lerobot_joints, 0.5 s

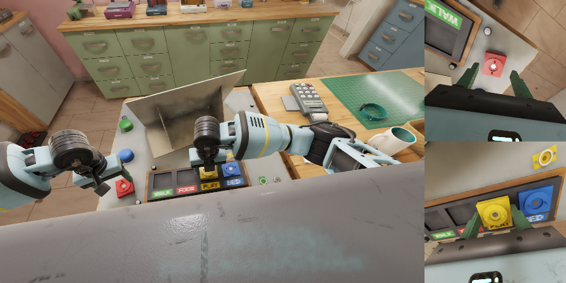R joints 69 20 -81 106 -119 95 82, 364 -38 64, 0 1 -100, 0 -100 -1, 63. L joints 64 60 -72 123 -113 87 -102, 352 269 85, 1 -1 -100, -29 96 -1, 69. Torso joints 503. Base. Head -9 54. Camera 105 -11 598, 58 -9 -81, -16 -99 0
{"right_j1.pos": 69.3, "right_j2.pos": 20.2, "right_j3.pos": -80.8, "right_j4.pos": 105.6, "right_j5.pos": -119.2, "right_j6.pos": 94.8, "right_j7.pos": 81.8, "right_grip.pos": 57, "left_j1.pos": 64.3, "left_j2.pos": 59.8, "left_j3.pos": -72.1, "left_j4.pos": 123.0, "left_j5.pos": -113.1, "left_j6.pos": 86.9, "left_j7.pos": -102.1, "left_grip.pos": 63, "t1.pos": 502.7, "forward.pos": 0.0, "left.pos": 0.0, "turn_left.pos": 0.0, "pan.pos": -9.0, "tilt.pos": 54.1}

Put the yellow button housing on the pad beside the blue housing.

{"right_j1.pos": 68.2, "right_j2.pos": 20.1, "right_j3.pos": -81.7, "right_j4.pos": 104.3, "right_j5.pos": -120.6, "right_j6.pos": 93.3, "right_j7.pos": 81.1, "right_grip.pos": 48, "left_j1.pos": 64.3, "left_j2.pos": 59.8, "left_j3.pos": -72.0, "left_j4.pos": 123.1, "left_j5.pos": -113.1, "left_j6.pos": 86.9, "left_j7.pos": -102.1, "left_grip.pos": 63, "t1.pos": 502.7, "forward.pos": 0.1, "left.pos": 0.0, "turn_left.pos": 0.0, "pan.pos": -9.0, "tilt.pos": 54.1}
